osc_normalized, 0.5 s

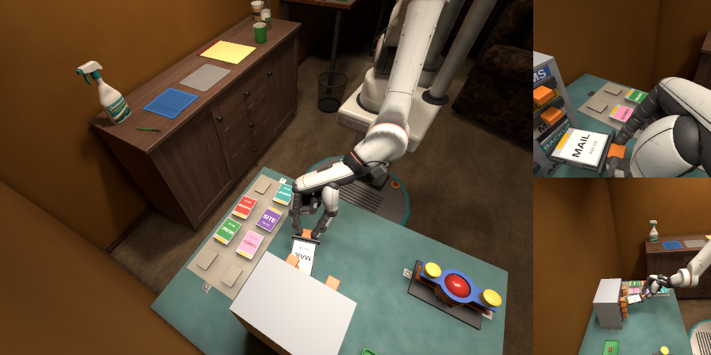R 662 62 115, 55 21 -81, 34 -94 -1, 7, tips 21 46 176, 22 85 178, 9 64 89, -14 60 80, -31 59 72. Base. Camera 939 200 719, -46 -43 -78, -61 79 -7

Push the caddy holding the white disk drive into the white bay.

[0.058, 0.007, 0.009, 0.004, -0.024, -0.010, 1.00, 0.000, 0.000, 0.000, 0.000, 0.000, 0.000, 0.000, 0.000, 0.000, 0.002, 0.008, -0.005, 0.000, 0.000, 0.000, 0.000, 0.000, 0.000]
